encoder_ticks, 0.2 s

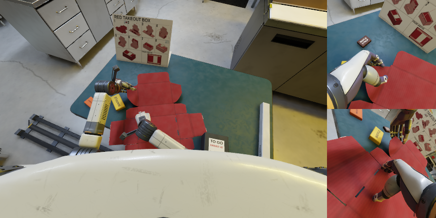R joints 4 -2 -57 95 -20 -69 39, 373 123 765, 2 0 -100, 93 36 2, 89, tips 11 -8 123, 21 98 125, 4 95 124, -12 99 122, -28 99 105. L joints 12 14 -6 90 22 -63 68, 603 195 824, 23 -69 -69, -70 -61 37, 29, tips 15 -24 124, 21 -66 125, 4 -71 126, -12 -71 122, -27 -72 109. Torso joints 764. Base. Head 0 62. Camera 113 -1 1457, 47 0 -88, 0 -100 0
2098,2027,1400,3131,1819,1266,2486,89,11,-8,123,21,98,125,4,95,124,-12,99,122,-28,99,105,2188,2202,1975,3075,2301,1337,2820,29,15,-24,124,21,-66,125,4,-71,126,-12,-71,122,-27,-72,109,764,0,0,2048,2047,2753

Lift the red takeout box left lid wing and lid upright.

2094,2030,1401,3115,1817,1280,2496,86,15,-3,125,21,98,125,4,97,126,-12,99,122,-28,100,105,2188,2201,1974,3074,2304,1331,2820,15,15,-24,124,20,-58,123,4,-67,125,-12,-71,122,-27,-72,109,763,0,0,2048,2047,2753
